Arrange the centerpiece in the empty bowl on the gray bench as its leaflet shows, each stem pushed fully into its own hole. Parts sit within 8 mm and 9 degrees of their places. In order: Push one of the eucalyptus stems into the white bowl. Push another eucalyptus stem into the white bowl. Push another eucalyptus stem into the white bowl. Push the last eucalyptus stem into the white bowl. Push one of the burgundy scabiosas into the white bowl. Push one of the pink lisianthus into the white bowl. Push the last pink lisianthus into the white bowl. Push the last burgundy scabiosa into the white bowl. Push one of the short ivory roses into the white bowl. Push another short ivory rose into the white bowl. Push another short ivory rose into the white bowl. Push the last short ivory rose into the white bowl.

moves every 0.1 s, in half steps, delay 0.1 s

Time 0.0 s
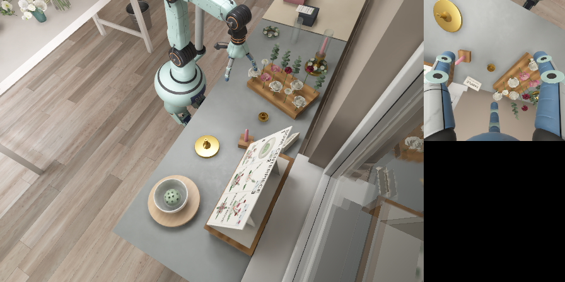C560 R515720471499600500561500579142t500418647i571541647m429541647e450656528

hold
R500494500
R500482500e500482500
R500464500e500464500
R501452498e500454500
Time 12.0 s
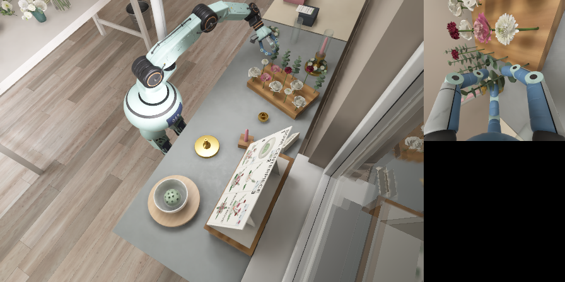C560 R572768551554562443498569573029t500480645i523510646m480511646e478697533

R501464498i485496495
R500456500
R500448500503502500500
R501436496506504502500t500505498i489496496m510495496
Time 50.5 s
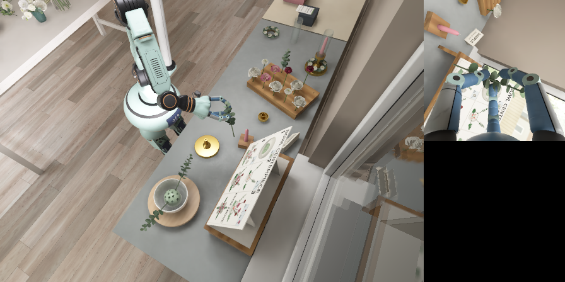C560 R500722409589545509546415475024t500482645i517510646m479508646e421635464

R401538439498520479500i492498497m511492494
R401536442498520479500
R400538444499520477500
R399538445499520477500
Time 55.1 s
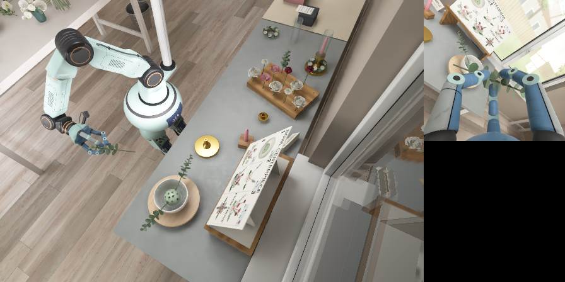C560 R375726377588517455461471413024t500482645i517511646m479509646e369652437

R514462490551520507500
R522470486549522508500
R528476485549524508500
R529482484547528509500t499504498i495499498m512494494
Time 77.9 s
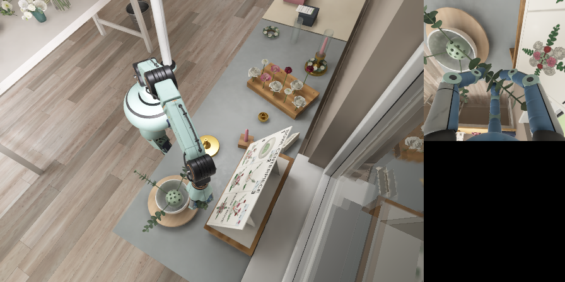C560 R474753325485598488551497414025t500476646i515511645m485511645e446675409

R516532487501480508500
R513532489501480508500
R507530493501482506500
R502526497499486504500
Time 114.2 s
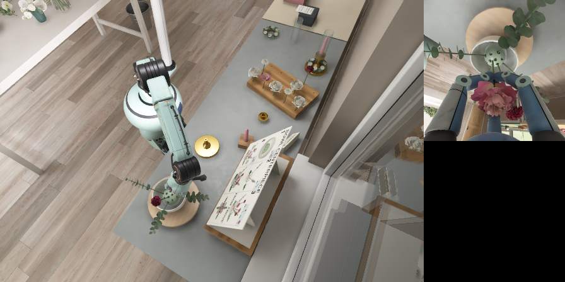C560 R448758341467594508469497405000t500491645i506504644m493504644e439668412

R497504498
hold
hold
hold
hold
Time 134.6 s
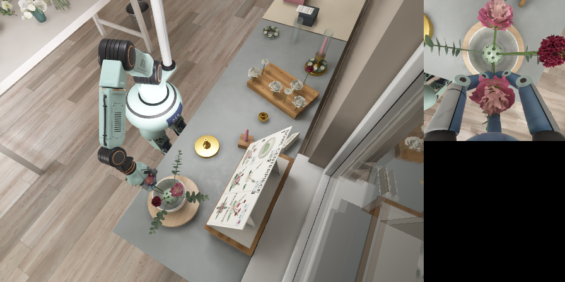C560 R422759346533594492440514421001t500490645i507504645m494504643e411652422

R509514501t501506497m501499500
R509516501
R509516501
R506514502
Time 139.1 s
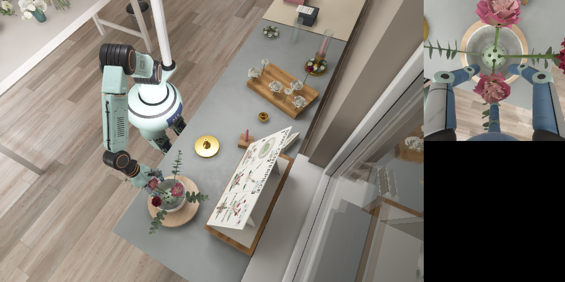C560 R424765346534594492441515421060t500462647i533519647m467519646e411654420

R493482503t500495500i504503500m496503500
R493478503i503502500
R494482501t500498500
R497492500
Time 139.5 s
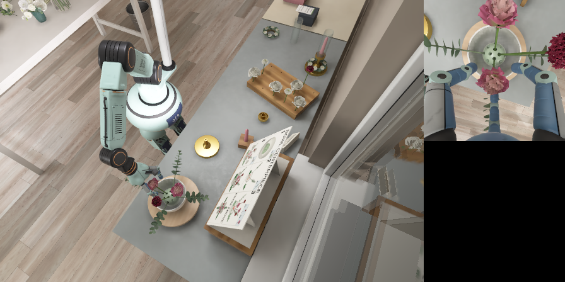C560 R422761347534594492441515421071t500456647i537522647m463522646e411652422

hold
hold
R496490502
R493480503t500505500i496497500m504497500
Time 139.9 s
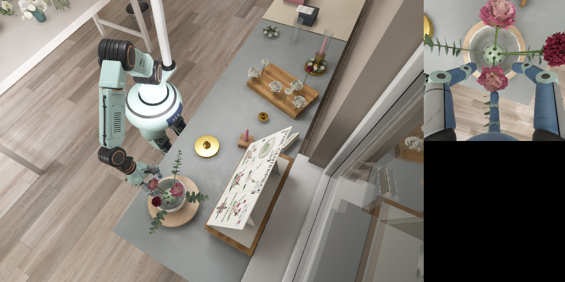C560 R422759347534594492441515421071t500456647i538522646m462522646e411651423

R497474508499498502500
R507470515499494504500t500505500i496498500
R521468525500490507500i497498500m503498500
R536468536499490509500t500507498i492496498m508496498
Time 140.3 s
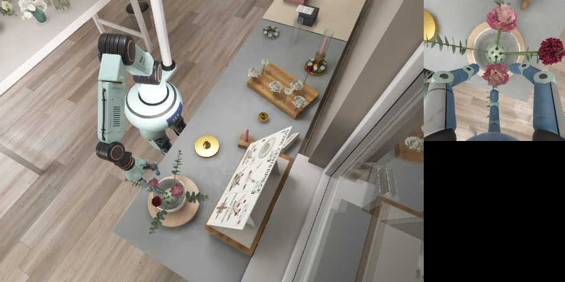C560 R423753350532595493443513418062t500462647i534519647m466519646e412648428

R558472546499486512500t500501500i499500500m501500500
R575478556498484513500t500499500
R589488561498484513500
R598498562499482512500
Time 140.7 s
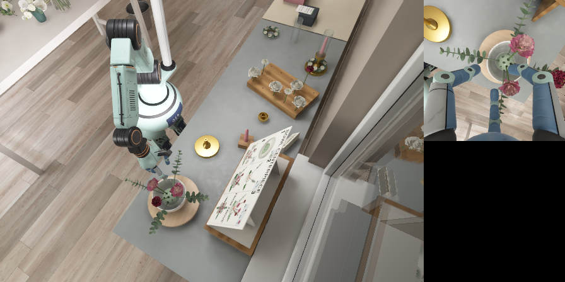C560 R439748362523597494452506412059t500463646i532519646m468519646e419642440

R602506560499482509500
R603510559500484507500
R605512560500486507500
R605514560499488504500
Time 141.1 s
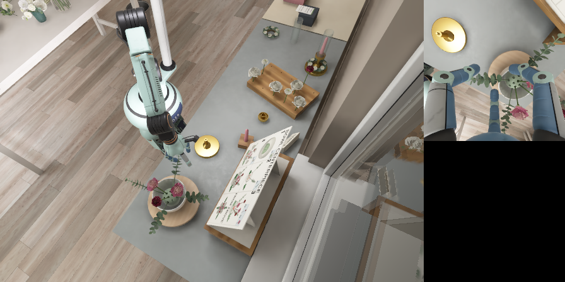C560 R461750375516599495463501407059t500462646i533519646m467519646e426641447

R606514561500490503500
R605512563500492500500
R602508563
R599506561501498498500
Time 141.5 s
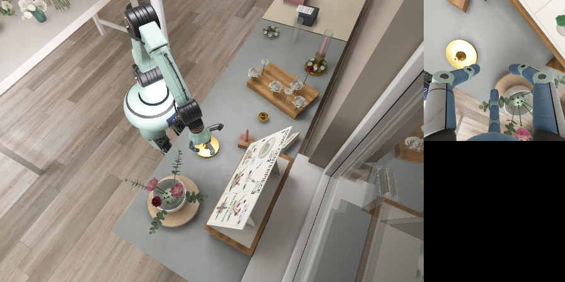C560 R481753387515599495468500405060t500462646i533519646m467519646e432641450

R587504554
R569500544
R547498531
R527500517
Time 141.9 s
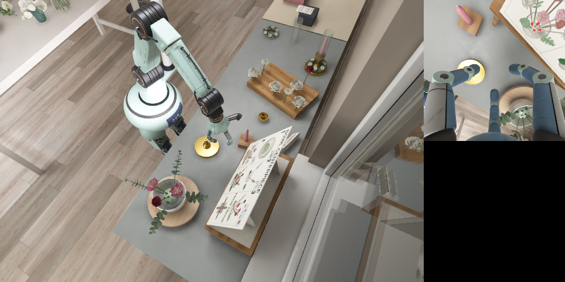C560 R499753399514599495469500405060t500462646i533519646m467519646e438642452

R513500506
R503500502
hold
hold
hold
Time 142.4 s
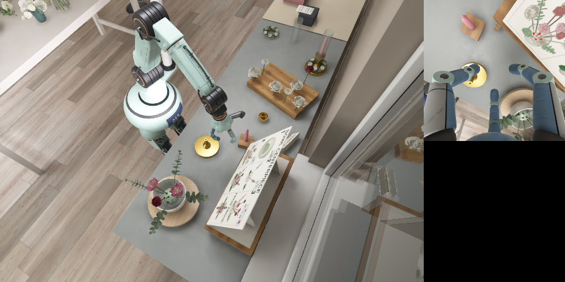C560 R501753400515599495469500405060t500462646i533519646m467519646e439642452

B500502500
B500506500
B500511500
B500516500
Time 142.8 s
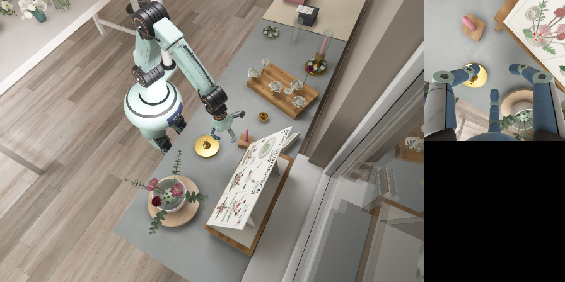C560 R502753402515599496469501405060t500462646i533519646m467519646e440642454

B500520500
B500523500
B501527500
B501529499
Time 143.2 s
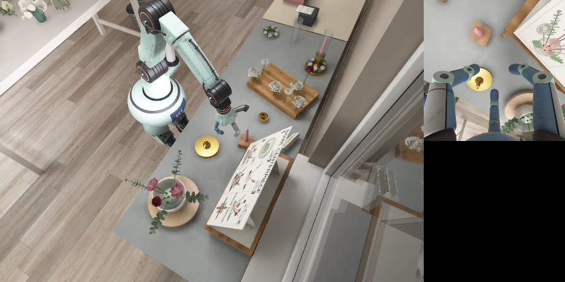C560 R507753411515599496469501405060t500462646i533519646m467519646e445642463

B500532499
B500534500
B500536500
B500537500
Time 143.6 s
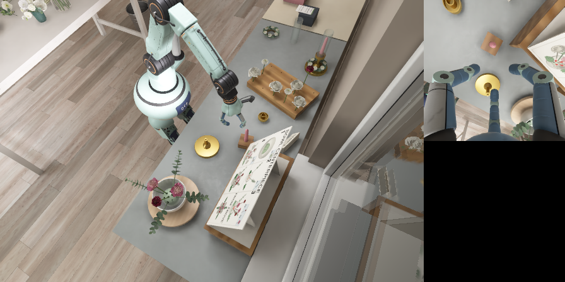C560 R514753424515599496469501405060t500462646i533519646m467519646e452642476

B501537500
B501537500
B500537500
B500536499
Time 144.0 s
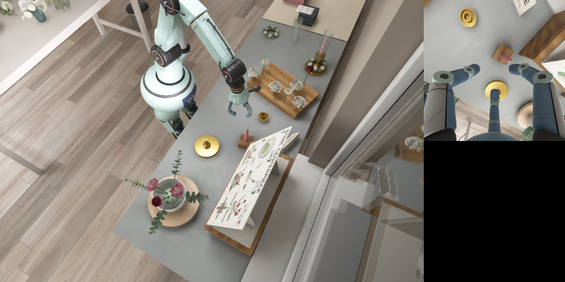C560 R521753436515599496469501405060t500462646i533519646m467519646e458642487

B500533499
B500531500
B501529500
B501526500
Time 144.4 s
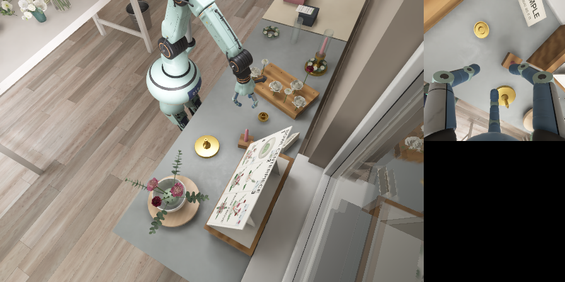C560 R529753450515599495468500405060t500462646i533519646m467519646e467642502

B500522500
B500518500
B500515500
B500510500
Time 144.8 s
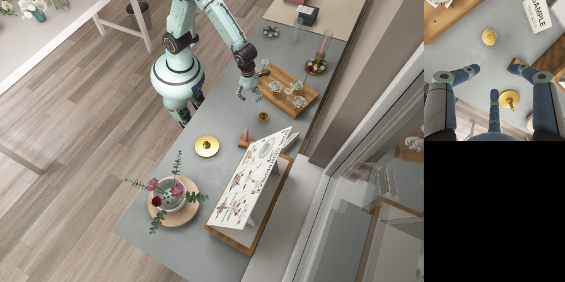C560 R533753458515599495468500405060t500462646i533519646m467519646e471642510

B500506500
hold
hold
hold
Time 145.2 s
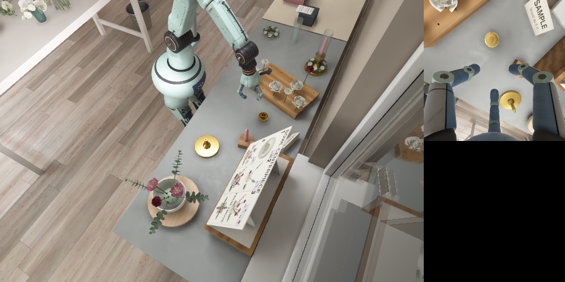C560 R534753459515599495468500405060t500462646i533519646m467519646e472642511

hold
hold
R507492505
R513486509
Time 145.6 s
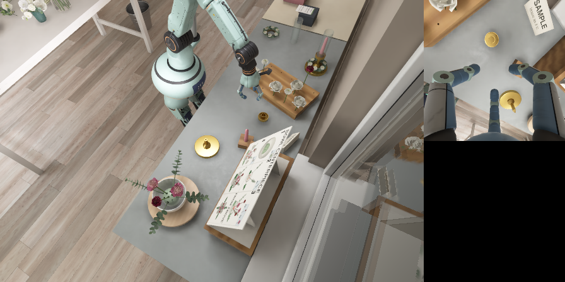C560 R534753459515599496468501405060t500462646i533519646m467519646e472642511

R521482515
R529480521
R537478527
R548476532
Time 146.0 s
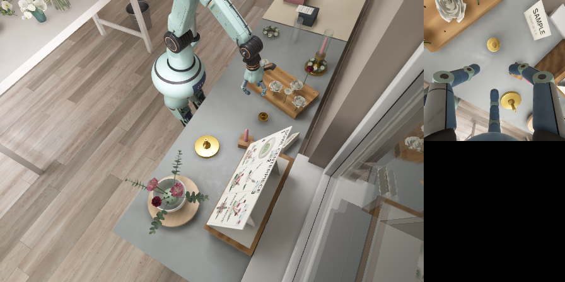C560 R539749463515599495468500405060t500462646i533519646m467519646e472642513

R563474542501496506500
R578474553503492510500
R590476559505488511500
R598478562503486510500
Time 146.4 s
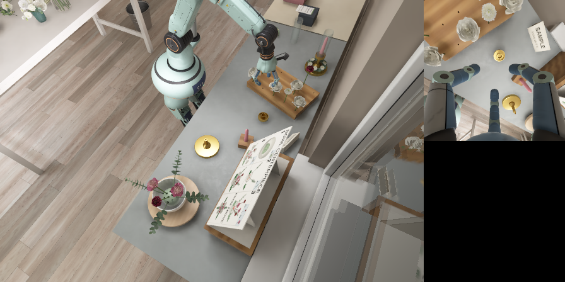C560 R557742475509600497474500404060t500462646i533519646m467519646e481645515

R600486566503486510500
R600492566501486508500
R603498566501486506500
R603504566500484503500
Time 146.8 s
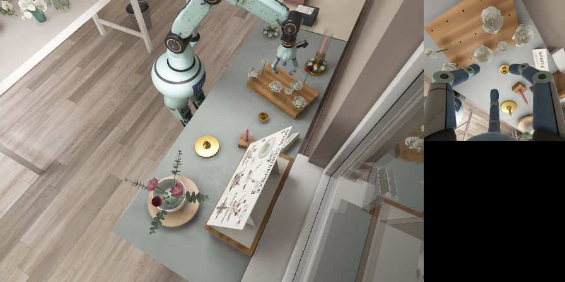C560 R579740489502600498484499401060t500462646i533519647m467519646e498655516

R601510565500484500500
R600516564500484497500
R593522559498486496500
R582526551496488495500
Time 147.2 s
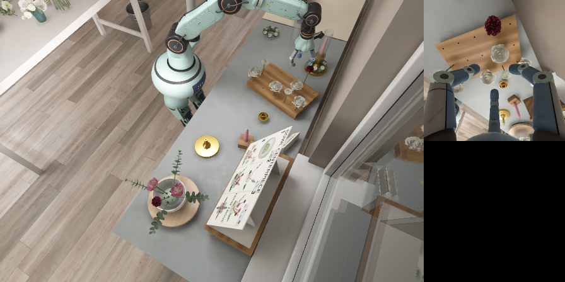C560 R598743502502600498495498400060t500462646i533519647m467519646e511666519

R563526540496490492500
R548524529497492493500
R532516518499494494500
R519512508499496494500
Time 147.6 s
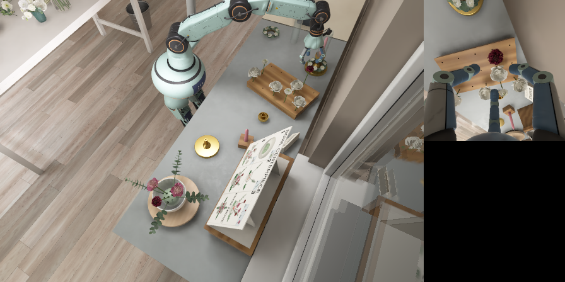C560 R612748510506600496502496400060t500462646i533519647m467519646e522681524

R510508503
R504506501
hold
hold
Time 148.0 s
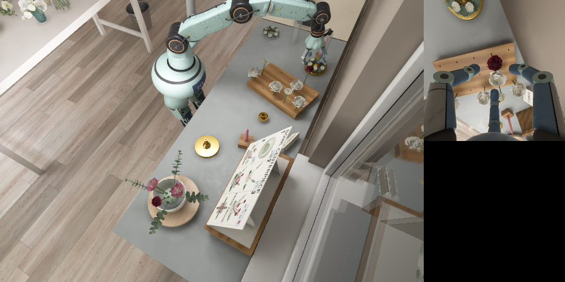C560 R613750510508600496503495400060t500462646i533519647m467519646e522681524

R500500500
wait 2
R500514497
R501528496499500502500
R501540496
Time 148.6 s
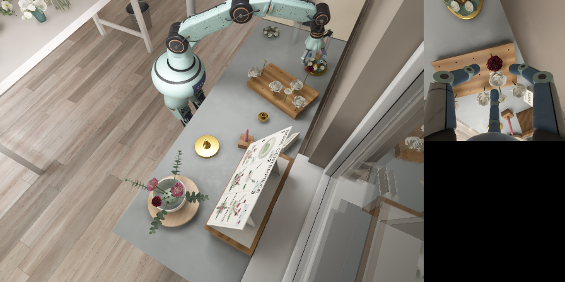C560 R613753510507600495503495400060t500462646i533519647m467519646e523682524

R501544496
R500540497
R501532498
R501524498
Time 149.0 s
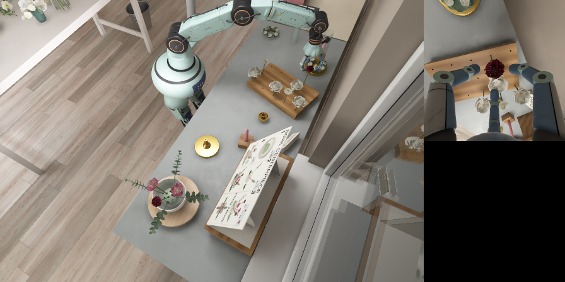C560 R613760509507600495503495400060t500462646i533519647m467519646e524684524

R500520500
R500514500
R500510500
hold
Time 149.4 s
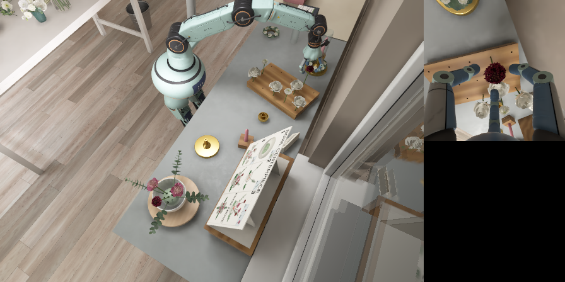C560 R613765509507600495503495400060t500462646i533519647m467519646e524685523

hold
Rt500506500i495497500m504497500
Rt500512500i490494500m510494500
Rt500512500i490494500
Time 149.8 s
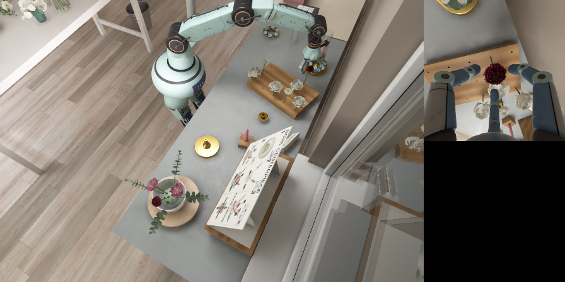C560 R613765509507600495503495400050t500468647i529517647m471517646e524685523

Rt500511500i490494500m510494500
Rt500501499i498497498m501500499
Rt500504497i493493496m503498498
Rt500508496i489490494m507496496
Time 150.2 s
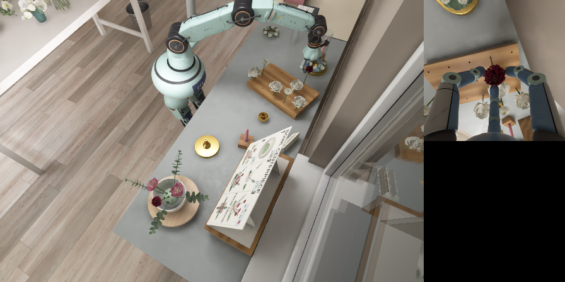C560 R613765509507600495503495400040t500471647i525516647m477513646e524685523

Rt500510496m508495496
Rm507496497
hold
Rm506497498
Ri490490496
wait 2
R500492500
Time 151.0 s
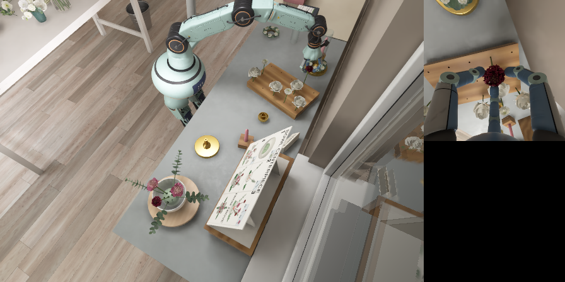C560 R613765509507600495503495400038t500472646i524516646m479512645e524685523

R500484500
R500476500
R500472500
R500466500i491489495
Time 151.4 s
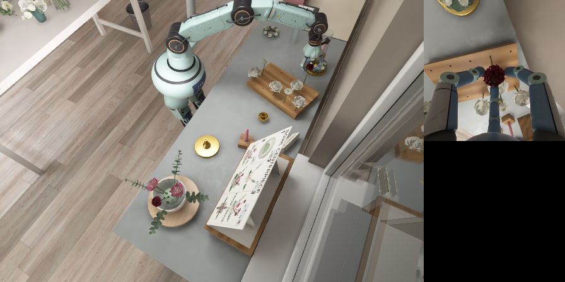C560 R613760509507600495503495400038t500472646i524516646m479512645e524684523

R502458501
R500448500
R498438499
R489424495
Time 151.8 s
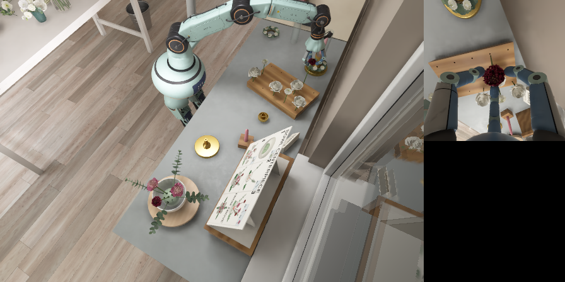C560 R613748509507600495503495400038t500472646i525515646m479512645e523682524

R477414491502500501500
R457406481503500502500
R438406473503498502500
R424414465505498503500
